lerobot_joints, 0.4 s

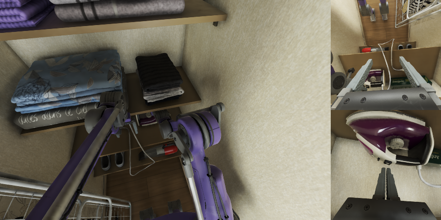R joints -8 38 138 -1 26 0, 667 -80 844, 83 11 -55, -14 99 0, 3. L joints -12 4 104 -2 83 12, 405 87 975, 0 0 -100, 0 100 0, 80. Torso joints 291. Camera 34 -19 1565, 62 -15 -77, -24 -97 0
{"right_j1.pos": -7.6, "right_j2.pos": 37.6, "right_j3.pos": 137.8, "right_j4.pos": -0.8, "right_j5.pos": 25.6, "right_j6.pos": -0.3, "right_grip.pos": 4, "left_j1.pos": -12.0, "left_j2.pos": 4.1, "left_j3.pos": 104.1, "left_j4.pos": -1.6, "left_j5.pos": 82.6, "left_j6.pos": 12.1, "left_grip.pos": 100, "t1.pos": 291.3}

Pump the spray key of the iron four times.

{"right_j1.pos": -7.6, "right_j2.pos": 27.4, "right_j3.pos": 145.2, "right_j4.pos": -0.9, "right_j5.pos": 25.6, "right_j6.pos": -0.2, "right_grip.pos": 90, "left_j1.pos": -12.0, "left_j2.pos": 4.0, "left_j3.pos": 104.1, "left_j4.pos": -1.6, "left_j5.pos": 82.6, "left_j6.pos": 12.1, "left_grip.pos": 100, "t1.pos": 291.3}
